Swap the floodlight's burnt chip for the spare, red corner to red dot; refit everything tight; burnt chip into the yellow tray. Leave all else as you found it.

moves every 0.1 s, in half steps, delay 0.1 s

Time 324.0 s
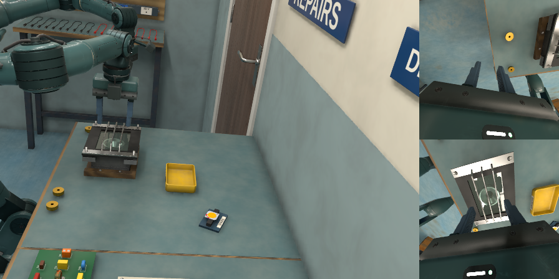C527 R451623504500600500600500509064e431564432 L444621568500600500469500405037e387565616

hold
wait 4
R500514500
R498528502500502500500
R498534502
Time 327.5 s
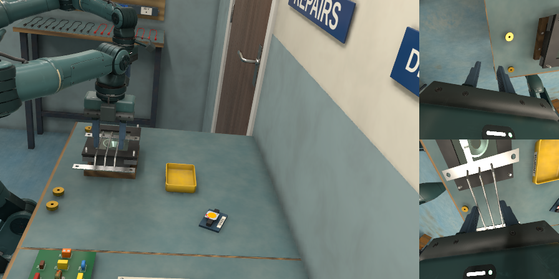C527 R455625466500600500600500508047e417568401 L444621568500600500469500405037e387565616

R507566419
R506592447
R503592468
R500574480
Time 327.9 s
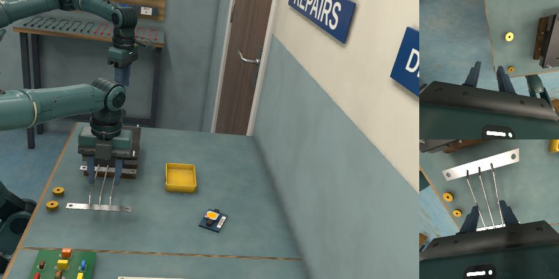C527 R457640453500600500600500508047e412574394 L444621568500600500469500405037e387565616

R499546490
R500522498
R500512500
R500508500
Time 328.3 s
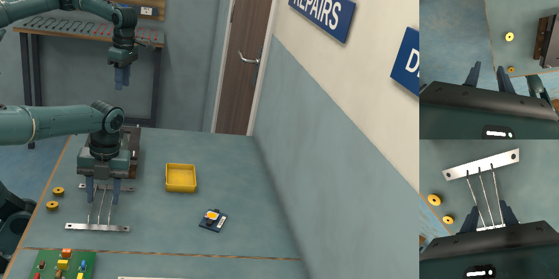C527 R457649451500600500600500508047e412578393 L444621568500600500469500405037e387565616

R500504500
hold
hold
R500506500500500500517
hold
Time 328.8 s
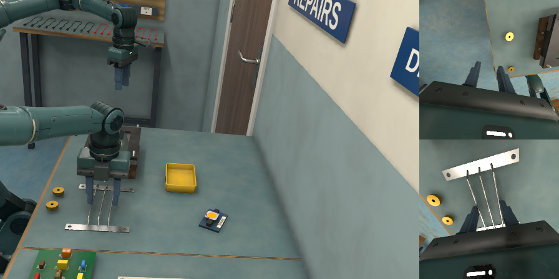C527 R457649451500600500600500508047e412579393 L444621568500600500469500405037e387565616

hold
hold
hold
hold
R500472500e496484496
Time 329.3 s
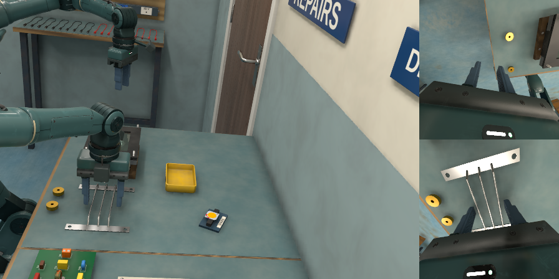C527 R457650451500600500600500508064e412579393 L444621568500600500469500405037e387565616

R498446504e498476500
R492436525e505476508
R482438550500500500494e516474521
R473442579
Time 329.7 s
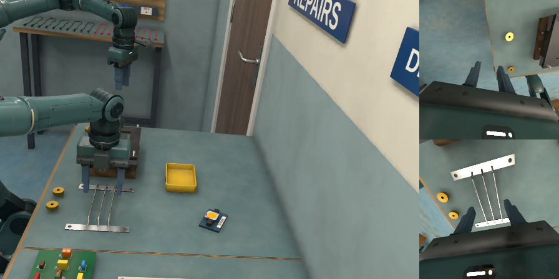C527 R456641454500600500600500508064e412575394 L444621568500600500469500405037e387565616

R464452599500500500494
R459466608500500500494
R457478610
R457488612500500500494e546480586
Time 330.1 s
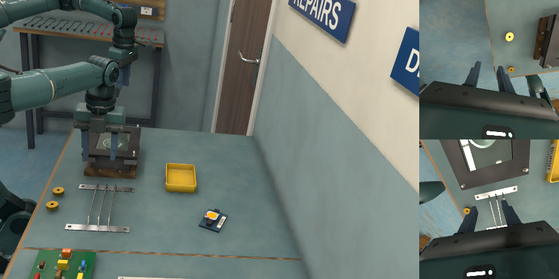C527 R448630474500600500600500508052e420569405 L444621568500600500469500405037e387565616

R457498612e542484593
R464502597502500502496e531490584
R470504575
R484502542
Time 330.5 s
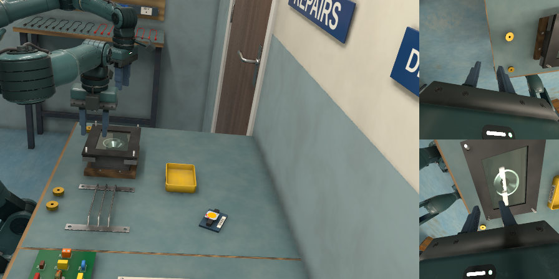C527 R439629500500600499600500508042e430566427 L444621568500600500469500405037e387565616

hold
hold
hold
hold
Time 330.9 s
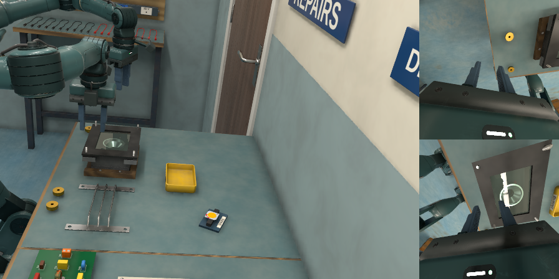C527 R437629503500600500600500508042e430566429 L444621568500600500469500405037e387565616

hold
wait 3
R500514500
R500528500
R500532500
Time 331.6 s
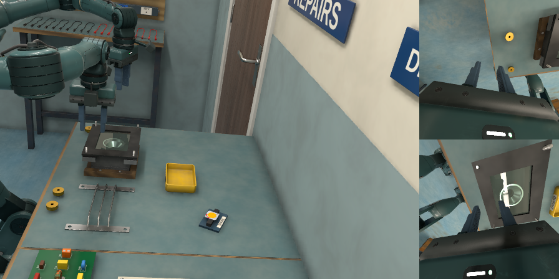C527 R437630503500600500600500508042e430567429 L444621568500600500469500405037e387565616

R500526500
R500516500
hold
R500502500
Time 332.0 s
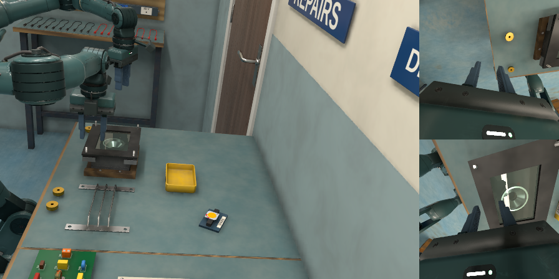C527 R437636503500600500600500508042e431569429 L444621568500600500469500405037e387565616

R500502500500500498478
hold
hold
hold
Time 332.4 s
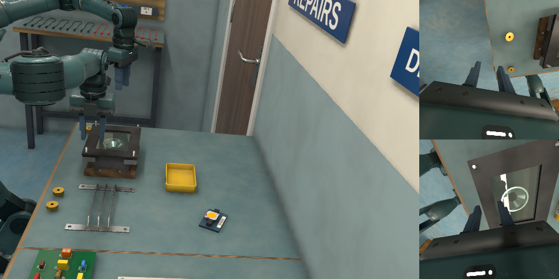C527 R437636503501600500600499508032e431569429 L444621568500600500469500405037e387565616

hold
hold
hold
R500498500500500500490
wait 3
R500500500
hold
hold
R500474500
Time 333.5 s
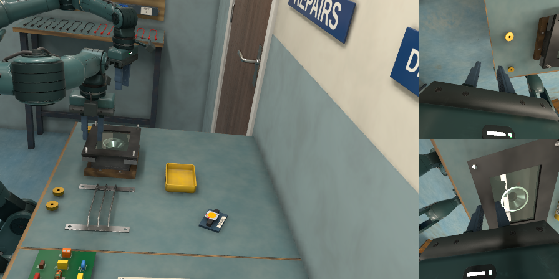C527 R437636503500600500600500508027e431569429 L444621568500600500469500405037e387565616

R502450498
R503442484
R503450466
R508472433
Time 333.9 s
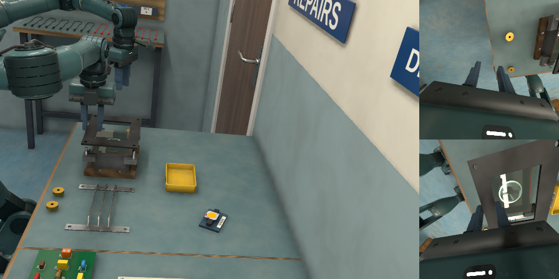C527 R438627500500600500600500508027e430566427 L444621568500600500469500405037e387565616

R512496403
R512508389e453510402
R510510389e446512404
R510510389e440518411
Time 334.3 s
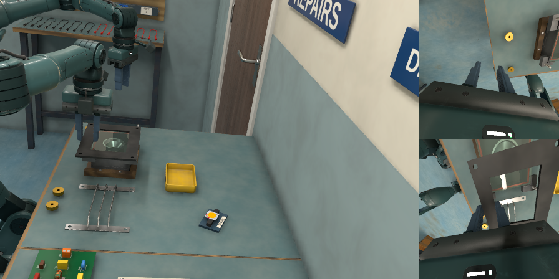C527 R440626479500600501600500508027e422566409 L444621568500600500469500405037e387565616

R511516391e437524419
R510538401e442530435
R507560417
R505566443
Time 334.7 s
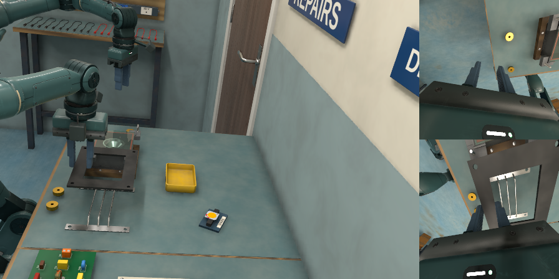C527 R442632456500600500600500508027e408572391 L444621568500600500469500405037e387565616

R503560470500500500500
R503536488
R502510496
hold
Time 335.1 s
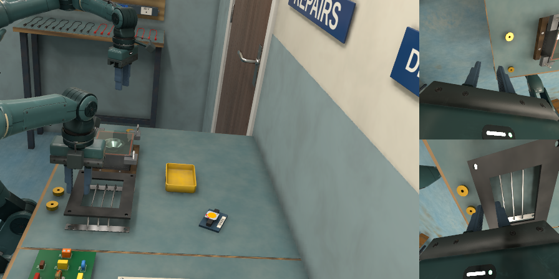C527 R443643450500600500600500508027e404577387 L444621568500600500469500405037e387565616

hold
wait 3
R502496502
hold
hold
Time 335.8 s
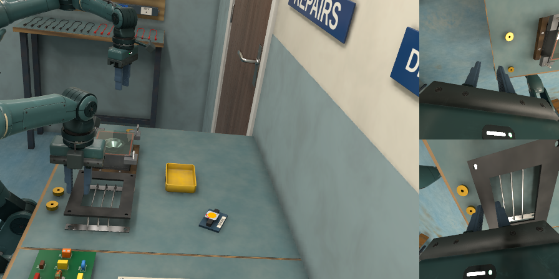C527 R443643450500600500600500508027e404577387 L444621568500600500469500405037e387565616

hold
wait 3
R498510500
R498520498
R498518498
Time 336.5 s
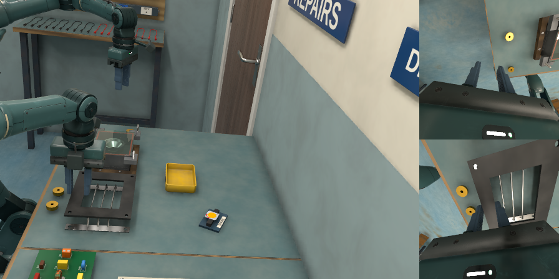C527 R443644450500600500600500508027e404577387 L444621568500600500469500405037e387565616

R500512498
R500508500
R500506500
hold
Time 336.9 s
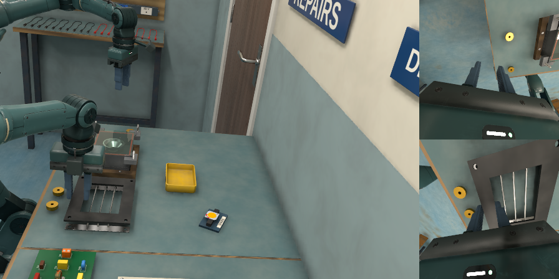C527 R443647450500600500600500508027e404578387 L444621568500600500469500405037e387565616

hold
R500504500500500502515
hold
hold
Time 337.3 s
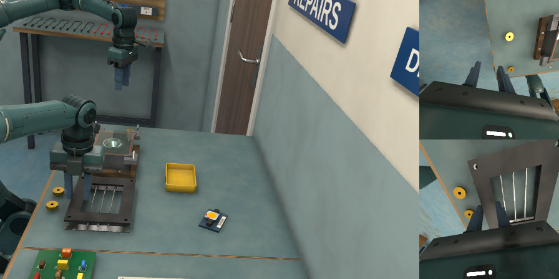C527 R443647450500600500600500508032e404578387 L444621568500600500469500405037e387565616

hold
hold
hold
R500476500
R501452506500498500540
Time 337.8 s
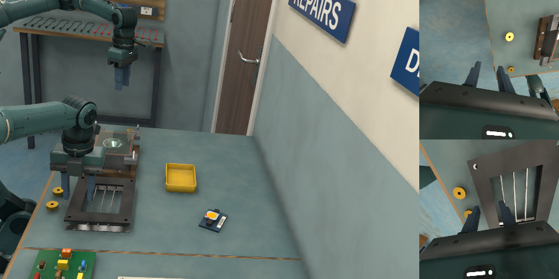C527 R443647450500600500600500508042e404578387 L444621568500600500469500405037e387565616

R504444528500500500540
R509446553500500500540e537470535
R515452579500500500540e555466555
R516460595500500500540e565468575
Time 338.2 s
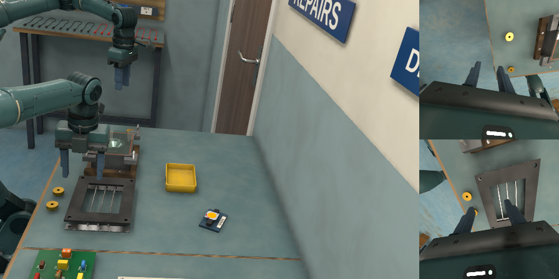C527 R444634461500600500600500508074e411572394 L444621568500600500469500405037e387565616

R515468603500500500535
R515472605
R517476605
R517482605
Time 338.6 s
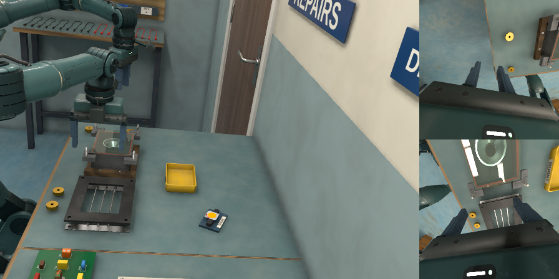C527 R448627481500600500600500508106e422568408 L444621568500600500469500405037e387565616

R517486605
R514494597
R509518561
R504536524
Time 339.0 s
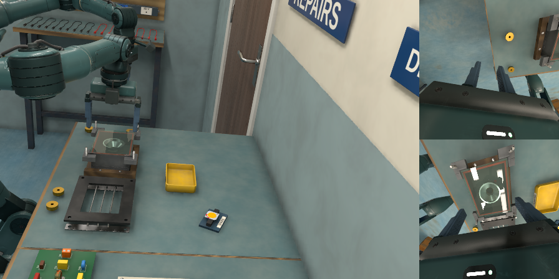C527 R451625503500600500600500508109e430566429 L444621568500600500469500405037e387565616

R502530504
hold
hold
hold
hold
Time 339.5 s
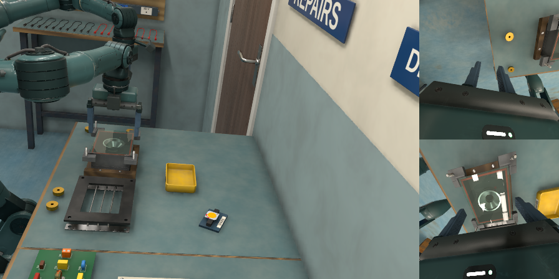C527 R451630504500600500600500508109e432569432 L444621568500600500469500405037e387565616

hold
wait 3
R500516500e500498504
R500530500e502508504
R500530500e502510502
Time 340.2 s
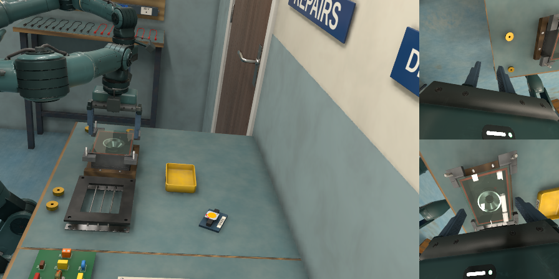C527 R451633504500600500600500508109e432569432 L444621568500600500469500405037e387565616

R500524500e502510502
R500516500
R500508500
hold
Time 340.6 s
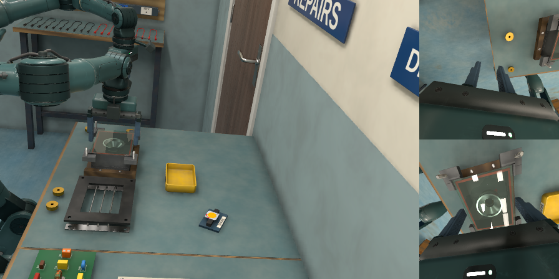C527 R451637504500600500600500508109e432571432 L444621568500600500469500405037e387565616

hold
R500500500500500500495
hold
R500500500500500500495
hold
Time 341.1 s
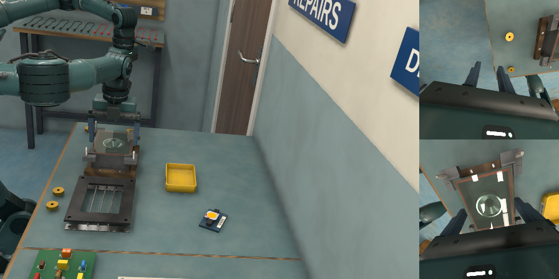C527 R451637504500600500600500508105e432571432 L444621568500600500469500405037e387565616

R500500500500500500495
R500500500500500500504
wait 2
R500476500
R502452498
R501440490
R502446476
